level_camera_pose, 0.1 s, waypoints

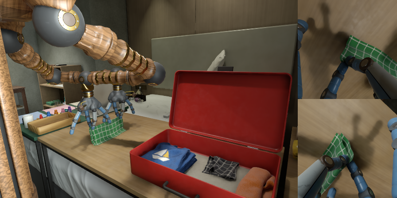R -351 399 1052, 0 100 0, -66 0 75, 0, tips 0 -8 180, 118 0 176, 0 10 179, -115 0 177. L -215 399 1228, 0 100 0, 66 0 -75, 0, tips 0 8 180, 116 0 177, -1 -11 180, -115 0 177. Base. Camera 502, -1 23 97, 100 4 0
R412600513500600500434500575000t500500500i500500500m500500500r500500500 L446600557500600500566500425000t500500500i500500500m500500500r500500500 B500500500

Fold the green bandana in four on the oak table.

R410601515500600500433500574000t500516490m500477485 L444601559500600500567500425000t500481489m501525485
